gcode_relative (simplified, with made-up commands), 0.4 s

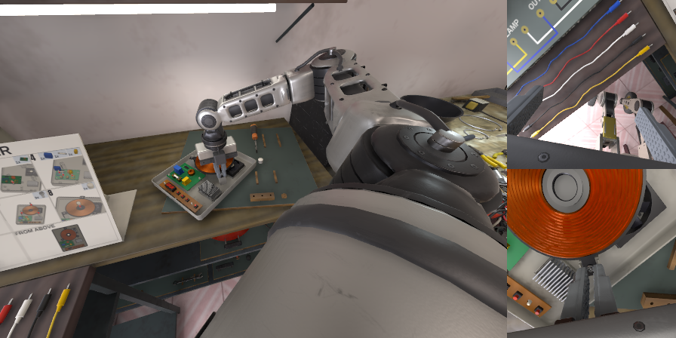R 417 -306 875, 0 0 -100, -49 -87 0, 8. L 403 295 1081, 0 0 -100, 0 -100 0, 110. Base. Head -52 45. Camera 90 -64 1285, 44 -56 -71, -79 -62 0

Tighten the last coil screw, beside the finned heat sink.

T1 G91 G1 X2.3 Y2.5 Z-0.1 A0.0 B0.1 C-34.3 S5.6
